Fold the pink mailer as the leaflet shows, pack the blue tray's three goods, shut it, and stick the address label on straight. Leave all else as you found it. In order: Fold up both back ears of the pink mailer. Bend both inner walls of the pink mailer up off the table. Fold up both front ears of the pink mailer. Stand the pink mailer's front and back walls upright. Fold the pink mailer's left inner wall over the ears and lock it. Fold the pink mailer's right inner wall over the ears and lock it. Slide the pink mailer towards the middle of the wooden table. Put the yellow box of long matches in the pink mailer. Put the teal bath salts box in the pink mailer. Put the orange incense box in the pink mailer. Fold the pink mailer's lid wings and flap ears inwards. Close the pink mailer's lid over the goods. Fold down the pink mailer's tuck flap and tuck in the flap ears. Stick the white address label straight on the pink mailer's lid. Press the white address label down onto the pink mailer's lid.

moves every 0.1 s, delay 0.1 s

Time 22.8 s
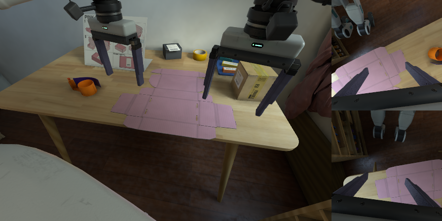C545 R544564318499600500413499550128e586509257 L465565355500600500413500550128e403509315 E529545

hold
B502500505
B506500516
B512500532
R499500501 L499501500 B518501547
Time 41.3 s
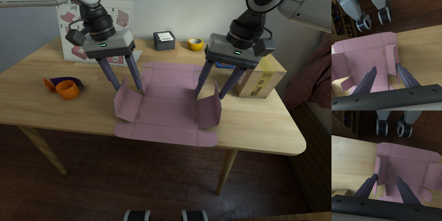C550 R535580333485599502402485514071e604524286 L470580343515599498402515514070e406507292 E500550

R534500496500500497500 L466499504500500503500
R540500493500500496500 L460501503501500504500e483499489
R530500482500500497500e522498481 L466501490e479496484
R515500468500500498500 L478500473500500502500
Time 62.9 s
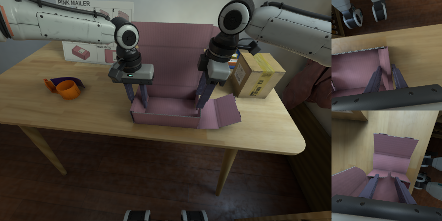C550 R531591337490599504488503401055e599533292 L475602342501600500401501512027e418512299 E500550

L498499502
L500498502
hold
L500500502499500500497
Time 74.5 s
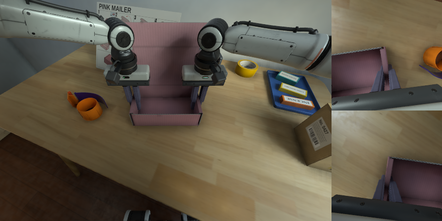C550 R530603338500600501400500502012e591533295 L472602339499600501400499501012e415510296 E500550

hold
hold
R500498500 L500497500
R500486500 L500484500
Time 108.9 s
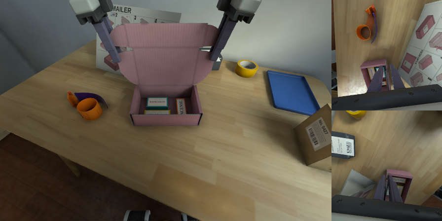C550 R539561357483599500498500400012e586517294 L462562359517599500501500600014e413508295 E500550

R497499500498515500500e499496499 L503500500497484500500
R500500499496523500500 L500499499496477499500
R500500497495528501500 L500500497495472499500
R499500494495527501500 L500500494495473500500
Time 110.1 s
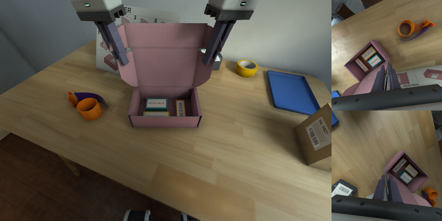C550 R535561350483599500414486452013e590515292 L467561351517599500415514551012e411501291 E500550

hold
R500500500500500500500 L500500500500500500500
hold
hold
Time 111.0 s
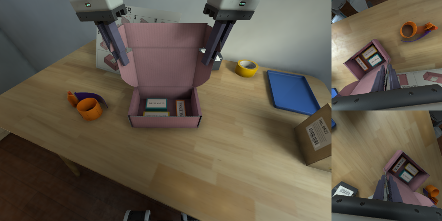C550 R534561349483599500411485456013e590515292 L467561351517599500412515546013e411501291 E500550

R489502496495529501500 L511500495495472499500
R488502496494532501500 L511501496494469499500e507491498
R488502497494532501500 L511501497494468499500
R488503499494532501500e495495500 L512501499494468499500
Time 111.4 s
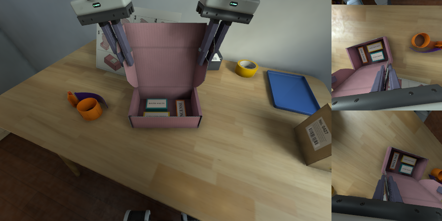C550 R530561348483599500402483495013e588514293 L471561349517598500402517508013e413498290 E500550

R488503500494533502500 L511502500494468499500
R489503502494533502500 L511502502494468499500
R489504503494533502497 L510502503494468498497e507503504
R491504505494531502500 L509503504494470498500e505505504
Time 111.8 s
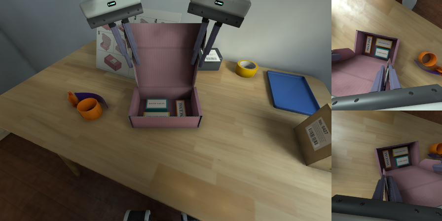C550 R525560348484599501410485541014e585511293 L477561349516599501409515461014e418495290 E500550

R492504505495527503500 L507503505495473497500e505503504
R495503505496522504500 L505502506496478496500
R498502504497515504511 L502502505497485496510
R503502501500495504500 L497501501501505496500
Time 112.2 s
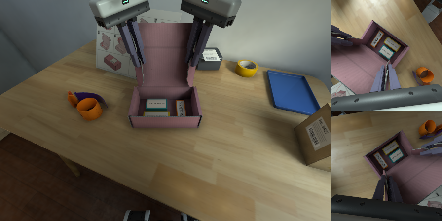C550 R521561350486599501434490574013e579510295 L481561350515599500432510428013e424495292 E500550

R508501497504475504500e516504497 L491501498504525497500
R511500496506464503500e518504496 L488500497506536497500
R511500496506460502500e514504497 L488500496507541498500
R512501497506459501500 L487500497507542499500
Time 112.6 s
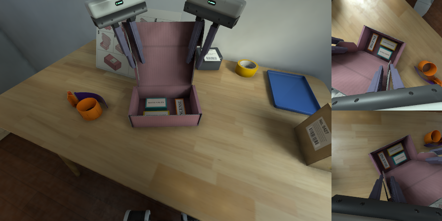C550 R524561348483599501411484542025e585512293 L477561349517599500409515460024e416498291 E500550

R513500499507459501500 L487500499507541499500e487507499
R513500501507459500500 L488500501507540499500e489506499
R512497502506463501540 L489497502507537499540e490507500
R507484501503482508540 L492484501503519492540e487505497
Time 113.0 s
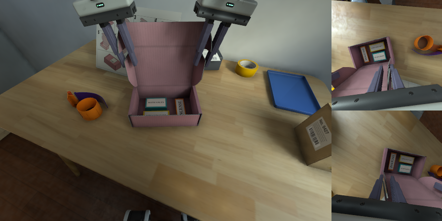C550 R529561348482598500402482488024e588514292 L472561349518598500403518515024e412500291 E500550

R504469501498501516540 L496469500498498484540
R502457501495512523540 L498457501495488477540
R501455502493516525540 L498454503493484475540
R502465506490520520533 L498464506491480480535
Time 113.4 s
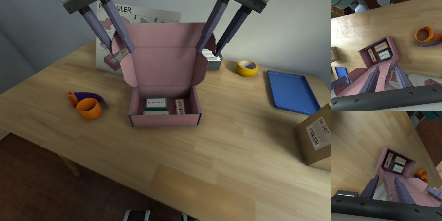C550 R531549348461592499410461480063e595515290 L470549349539592498411539523060e404503288 E500550

R503477509487523512500 L498477508487477488500e495499497
R503489511484525505500 L497490511484475494500e504495501
R503498513482527501500 L497499513482473498500e509500507
R501507512481528500500 L498507513480472500500e509506508
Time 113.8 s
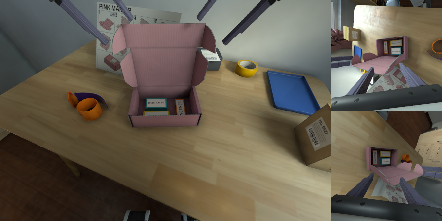C550 R533538352442582501420443519096e597515288 L469538353558582499419557484095e401503287 E500550

R500514511482526500500 L500513511482474500500
R497523508490515500500 L503522508490485500500
R493529505e504511502 L506530505498497500500
R492530501501498500500e506511500 L508531501501502500500
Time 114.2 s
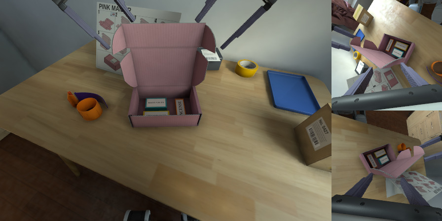C550 R533543356442582501433452557096e595516290 L469543357558582500432548445095e403506290 E500550

R493525498503496500500 L507525499502503500500
R497514498 L504514499
R499504500 L502504499501501500500
hold
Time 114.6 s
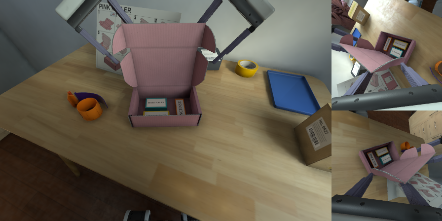C550 R530554356442582501432451554096e598520289 L472554357558582499430549448095e401510291 E500550

hold
hold
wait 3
R501500501
hold
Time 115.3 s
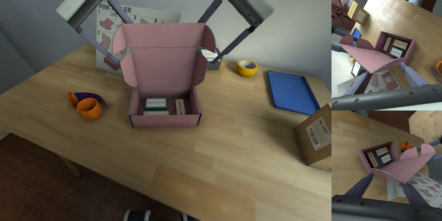C550 R530554357442582501432451554096e597520290 L472554357558582499430549448095e401510290 E500550

R500500500
hold
R494500499500499500500 L503500498
R484500498 L509500495500499500500
R478500497500499500500 L514500495500498500500
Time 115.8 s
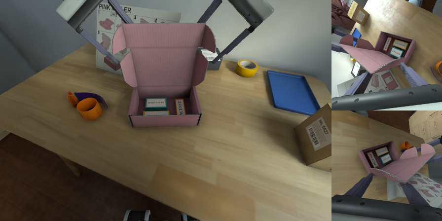C550 R529554357442582501431451553096e597520290 L472554357558582499430549448095e401510290 E500550

R478500497500499500500 L517500497
R482500497500499500500 L517500497500500500500
R487501496501498500500 L514501497501502500500
R492502492503497500500 L509502493503503500500e498496497
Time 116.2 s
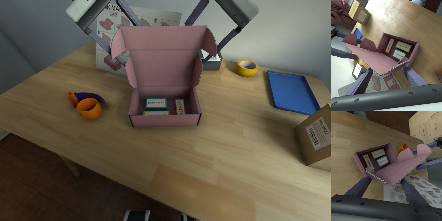C550 R520554355443582500430451552096e593520292 L479554355558582500431549447095e402509291 E500550

R495505486506496501500 L505505486506504500500
R498507481508495501500 L503507481509505500500
R499509480509495500500e525502485 L502508480510505500500
R499510480510495500500e525503484 L502510480510504501500
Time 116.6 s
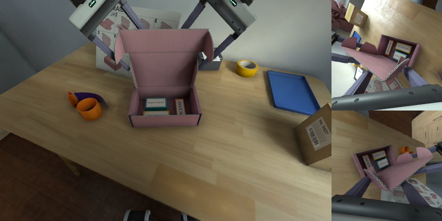C550 R518556350443582503427447544096e599522289 L482556350557582504427553456095e398508287 E500550

R499512479511495500500 L502512480511504501500
R499514480512495499500 L502515480511505501500
R499516481512495499500 L501516481512505502500
R499517483512496499500 L502517483512504502500
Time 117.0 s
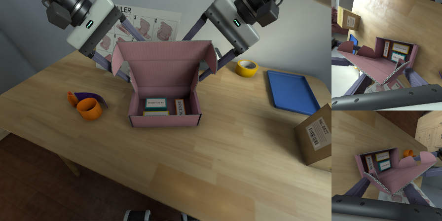C550 R517561341443581514424442529096e609524282 L482561341557581514424559471095e388509280 E500550

R499518485511497499500 L502518486511504502500e490500489
R499516488510497498500 L502517488509503503500
R499515490509497498500 L501515490508502503500
R499514492507498499500 L501514492508502502500
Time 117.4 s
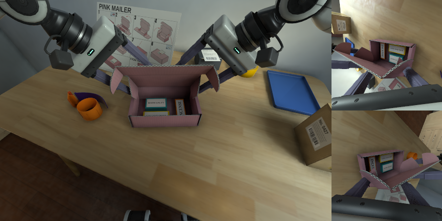C550 R517568335444579525421440514096e616527276 L483568334556579525421560485095e383510275 E500550

R499514493506498499500 L501513493507503502500
R504511495505497498500 L497511494505503502500
R512506497503497498500 L488506497503503502500
R518504497501496498500 L482504497501504502500
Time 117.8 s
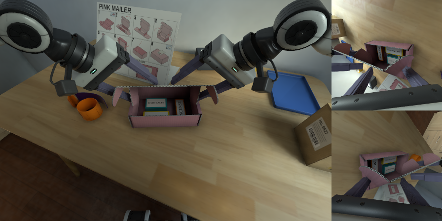C550 R517574332445578531419441505096e619529273 L482574331555577532419559495096e381511273 E500550

R520506495499494497500 L480507494499505503500
R520511494498493496500 L481511492497507504500
R517515492496492495500e503501496 L484515490495508505500
R512519490494492494500e498499502 L489519490494508505500
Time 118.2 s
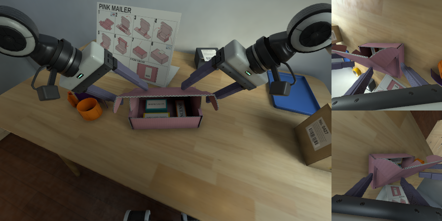C550 R525576330446580527417444498096e623531268 L474577329554580527417556501095e376515269 E500550

R507522491493492494500 L493522491493509505500e506503509
R504524492491493494500 L496524492491507505500
R502524492490497495500 L499524492490503505500
R501525493490499496500 L500524493490500504500
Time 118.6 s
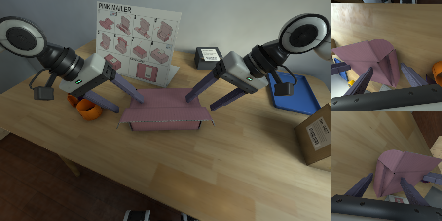C550 R529585325450586511413450494096e621532270 L471585325550586512414550506095e378517272 E500550

R501521496492500496500 L500521495492500503500
R501516498495500497500 L499516498494500502500
R500508499 L499508499
R500503500 L500503500
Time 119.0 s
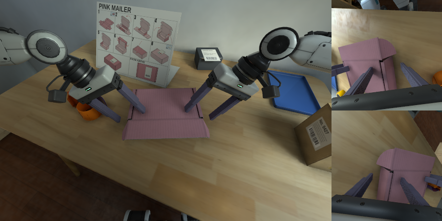C550 R529594323454589500411454499096e618534275 L470594323546589500411546500095e381519277 E500550

hold
hold
L500498500
L501493497500500502492
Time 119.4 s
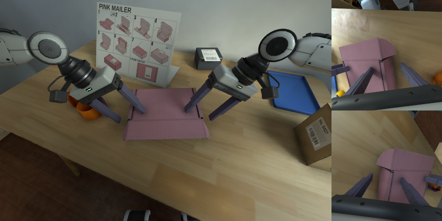C550 R529595323454589500411454499096e618534275 L470595323547588500412547500095e381519277 E500550

L507490482500500508500e510480503
L514490467500500514484e519468507
L517493463500499517500e529464512
R500501500 L515495468499499517500e535467515
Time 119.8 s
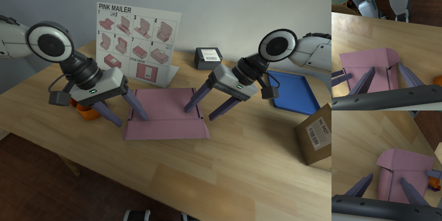C550 R529595323453589500411453499096e618534275 L474591313533594501406533500079e385511279 E500550

R500496500 L509499481499500511500e526480511
R499490497500500498492 L503503494499500505500
R494486482500500493500 L499503499
R490488467500500486484
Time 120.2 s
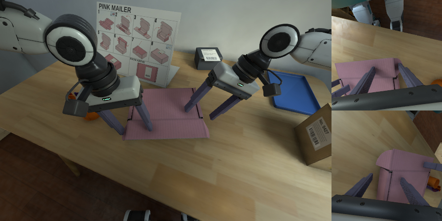C550 R529592322456590500410456500096e617533275 L477591306519598500402519499079e396502283 E500550

R487491463501500483500
R486495467501500484500
R492502480500500489500e479484515
R498508494 L500501500500500499500
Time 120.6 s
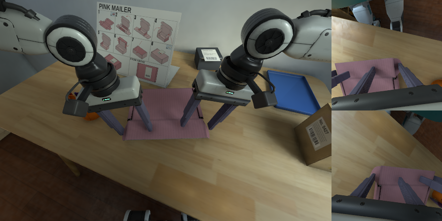C550 R523589307478598500402478499080e610525281 L477591306519598500402519499079e396502283 E500550

R499509499499500506500 L501503500500500493500
R499507500499500513500 L502505500501500487500
R499505500499500515500 L501505501501500486500
R498504500500500514500 L501504500500500487500
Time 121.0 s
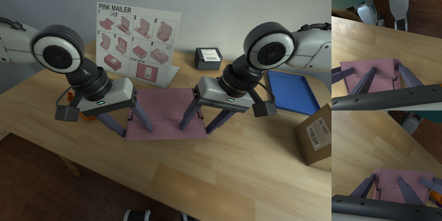C550 R523592307468595500405468500080e612527279 L478592306532595501405532499079e390506280 E500550

R498503500500500511500 L502503501500500489500
R498502500499500509500 L502502500501500491500
L501501500
hold
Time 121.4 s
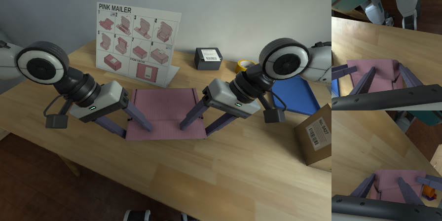C550 R522593306454589500411454500080e619533272 L478593306546589501411546499079e381515275 E500550

hold
hold
R500502500500500502500 L500501501500500499500
R499504501500500503500 L500503501
R500505501500500502500 L500505501
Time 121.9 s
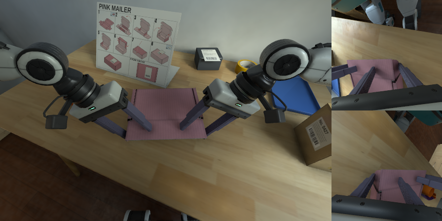C550 R522594307453588500412453500080e620534271 L478594306547589501411547499079e381515275 E500550

R500506501 L500506501
R500506501500500500500 L500506501499500499500
R500505501500500501500 L500505501
R500505501500500502500 L500505501500500499500
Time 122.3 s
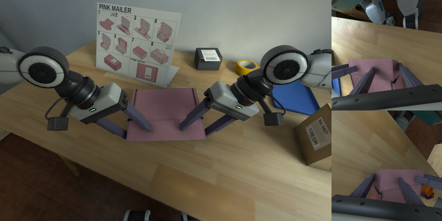C550 R522595307450587500413450499080e621535271 L478595306548588501412548499080e380517275 E500550

R499506501499500502500 L500506501500500498500
R499506501499501502500 L501506501499500497500
R499506501499501502500 L501506501499500497500
R499506501499500502500 L501506501499499497500
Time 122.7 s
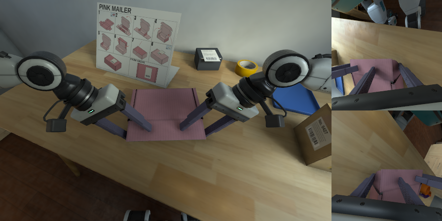C550 R521596307446584500416446499080e622537269 L478595307552585501415552500080e378519274 E500550

R499506501499500502504 L501506501499499498504
R500505501 L499505500
R501504500499501498500 L498504500499500503500
R502503500499501495500 L498503500499500506500
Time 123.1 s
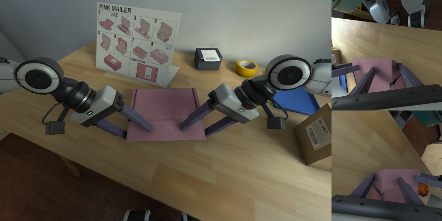C550 R521596307443582500418443499081e623538267 L479596307556583501417556500080e376522272 E500550

R502502501500500493503 L497503500500499507508e509487507
R502504501501500494500 L498504501501499506500
R502506502502500496500 L498505501501500504500
R502505502502501494500 L497505502501500505500
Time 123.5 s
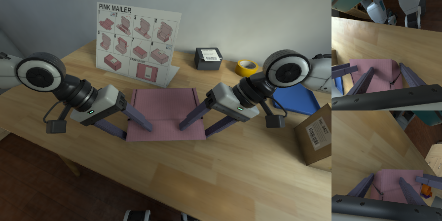C550 R522596307448585501415448499088e622536269 L478596307551586502414551500088e379518274 E500550

R503504502502501490500 L497504502501500508500
R504503502503501487500e486484516 L497503502502499512500
R504503503503501486500e484484518 L496503502503499514500
R503503502502501490500 L497503502502499510500
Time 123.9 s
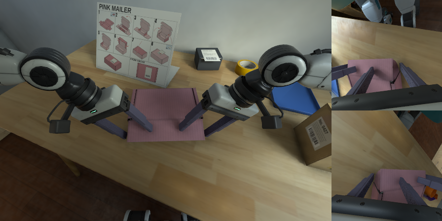C550 R523596308457590505410457497088e619533273 L478596307543590505410543502088e382514276 E500550

hold
hold
R502505502500501496500 L500495501495500508500
R503505503501501494500 L502485503492499514500
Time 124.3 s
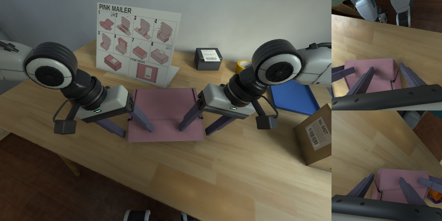C550 R523596308464593507407464497088e617531275 L477596307536593507407536502088e385510278 E500550

R503505503502501492500 L506476510494499517500
R503506502502502491500 L509474519497500518500
R503506501502501491500 L514481534499500517500e557480522
R503505501501501491500 L518492547500500514500e559492523
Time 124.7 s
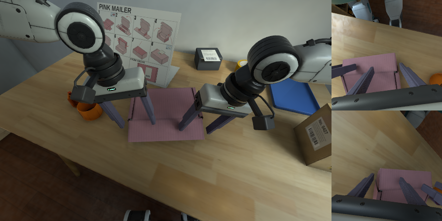C550 R523595309470595510404471496088e614529278 L479587312513599500401513499088e402500286 E500550

R503505501501502490500 L522500552500500508500e552506523
R503505501501502490500 L526504551e544516521
R503505501501502491500 L527509546e539519517
R503506501500501492500 L525514538e536520514
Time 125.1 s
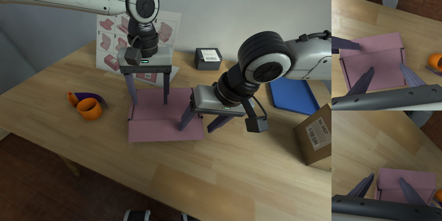C550 R524594308480597514402480497088e610525282 L489585332500600499400500499088e426502296 E500550

R502506501500501492500 L516518524
R502506501501502492500 L506520512501500500500
R502507501501502492500 L501515505
R502510500501501493500
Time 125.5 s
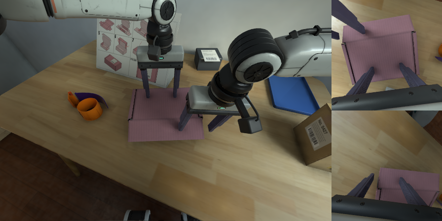C550 R524593309488598517401488498088e606523285 L497589343500600499400500500087e437509300 E500550

R502514500501500495500
R502518500500500496500
R502521501499500497500
R502522504500500497500
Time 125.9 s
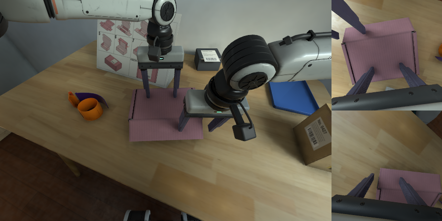C550 R524595309491597521400492498088e604522287 L497590343500600500400500500087e437509301 E500550

R503521508499501496500
R503520511499502494500
R502515514
R501509515
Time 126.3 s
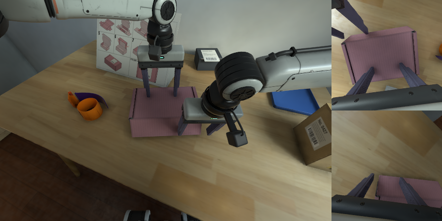C550 R524601310494598521400494498088e602525288 L497589344500600500400500499087e437509300 E500550

R501505515
R501502515
R501501512
hold
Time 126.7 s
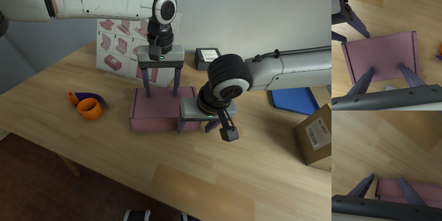C550 R524604314496598520400496498088e600526289 L497589344500600501400500499087e438509300 E500550

R500500507
R500500505
R501500498
R501498489500501500460e502494498 L499513499
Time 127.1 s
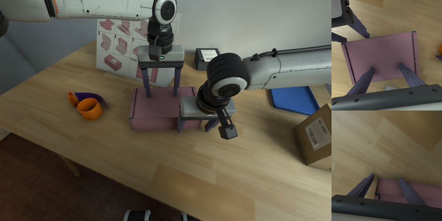C550 R524604314496598520400496498088e600526290 L497589344500600501400500499087e438509300 E500550

R501487484494501500460 L495503499
R501472487489501501460 L488492499
R501456498487500501500 L470484500e475487493
R500448512488498499471 L454481499e461485489
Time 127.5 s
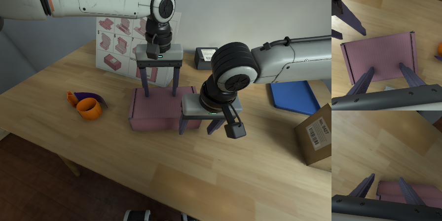C551 R524597308495599513400495500073e601522287 L495588343499600499400499499088e435507299 E500550

R500457534499489492500 L447484499e456489487
R503471554510479486500 L450487499500501500460e460493486
R508479563516474484500 L461490498500509500460e469497489
R512482563517473483500 L472493497500519501460e478500492
